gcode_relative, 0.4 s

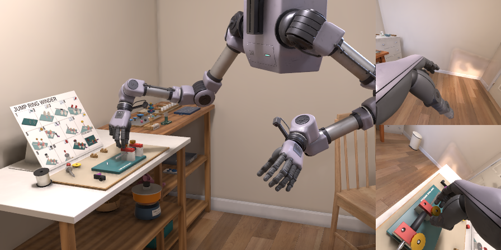R 518 -361 95, 0 -2 -100, 53 85 -2, 31, tips 16 23 124, 23 70 126, 5 70 125, -11 41 66, -27 37 59. L 243 363 164, 72 -6 -69, -24 -95 -17, 96, tips 15 12 123, 26 -105 124, 5 -106 125, -16 -106 122, -40 -102 103. Base. Camera 823 1462 619, -30 -92 -24, -95 31 -2

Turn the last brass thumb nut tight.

T1 G91 G1 X0.3 Y-0.8 Z-1.9 A0.2 B0.1 C47.4 S31.7
